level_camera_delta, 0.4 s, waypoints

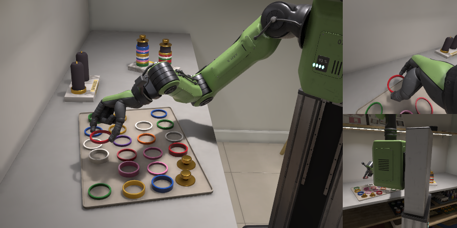R -162 526 869, -35 81 -46, -79 0 61, 37, tips 16 9 125, 15 80 126, 6 44 71, -10 40 63. Base. Camera 1450, 2 47 88, 100 -5 0

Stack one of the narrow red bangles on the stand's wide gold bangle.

R445485604503554498497t500503500i500497500m500500500r500500500 B500500500
